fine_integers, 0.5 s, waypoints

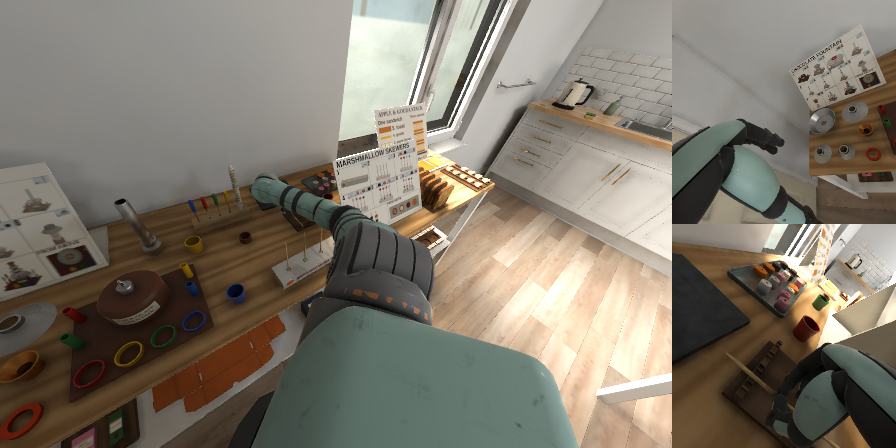R 375 -665 34, 11 -7 -99, -57 -82 0, 0, tips 14 32 90, 16 43 91, 5 37 56. L 414 145 519, 0 0 -100, -100 0 0, 81, tips 13 10 103, 18 -89 104, 3 -90 105. Base. Head -73 42. Camera 70 -81 617, 15 -71 -69, -95 -30 10
37452,-66453,3374,29587,-9292,1894,0,1450,3172,9011,1593,4315,9147,538,3667,5639,41422,14452,51893,-22214,22183,9,8060,1269,1033,10331,1783,-8905,10425,345,-8955,10524,0,0,0,-12683,7373

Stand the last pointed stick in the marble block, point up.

32815,-64867,17754,30887,-4822,8717,0,1466,3457,8890,1685,4075,8970,531,3661,5593,41414,14445,51901,-22218,22185,-6,8060,1269,1033,10331,1783,-8905,10425,345,-8955,10524,-2,0,0,-12680,7373
